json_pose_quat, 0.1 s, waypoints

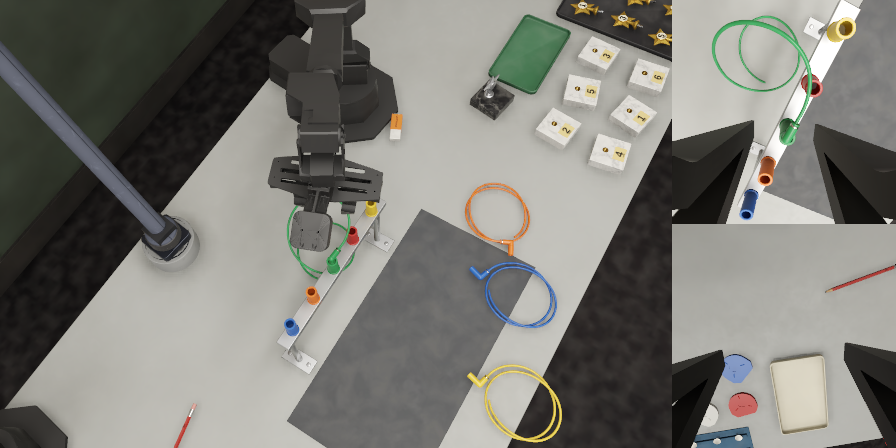R 301 -466 1171, 0 7 -100, -4 100 7, 66. L 296 156 1135, -4 0 -100, 88 48 -3, 33. Camera 610 -121 1968, -32 28 -91, 78 63 -7
{"right": {"position": [0.301, -0.466, 1.171], "rotation": [0.002, 0.022, -0.999, -0.037], "gripper": 0.066}, "left": {"position": [0.296, 0.156, 1.135], "rotation": [0.016, -0.512, -0.859, 0.009], "gripper": 0.033}}

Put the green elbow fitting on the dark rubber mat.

{"right": {"position": [0.301, -0.465, 1.171], "rotation": [0.002, 0.022, -0.999, -0.039]}, "left": {"position": [0.301, 0.138, 1.117], "rotation": [0.012, -0.624, -0.781, 0.012]}}
